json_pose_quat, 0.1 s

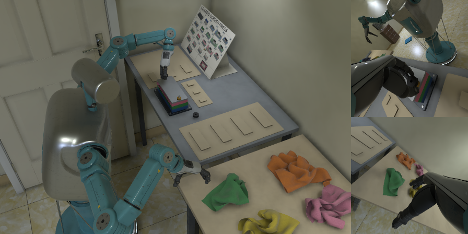R 474 -370 194, 0 0 -100, 100 0 0, 96, tips 15 -12 123, 21 106 124, 4 106 125. L 515 437 111, -1 1 -100, 31 95 1, 33, tips 15 -22 125, 24 -70 126, 6 -70 125. Base. Camera 273 -1202 1318, 13 72 -68, 98 -20 -2
{"right": {"position": [0.474, -0.370, 0.194], "rotation": [0.000, -0.707, -0.707, 0.000], "gripper": 0.096, "thumb": [0.015, -0.012, 0.123], "index": [0.021, 0.106, 0.124], "middle": [0.004, 0.106, 0.125]}, "left": {"position": [0.515, 0.437, 0.111], "rotation": [0.006, -0.158, -0.987, -0.005], "gripper": 0.033, "thumb": [0.015, -0.022, 0.125], "index": [0.024, -0.070, 0.126], "middle": [0.006, -0.070, 0.125]}, "base": [0.000, 0.000, 0.000]}

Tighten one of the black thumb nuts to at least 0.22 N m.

{"left": {"position": [0.515, 0.437, 0.110], "rotation": [0.002, 0.070, -0.998, -0.005], "gripper": 0.040, "thumb": [0.015, -0.019, 0.125], "index": [0.024, -0.075, 0.126], "middle": [0.006, -0.074, 0.125]}}
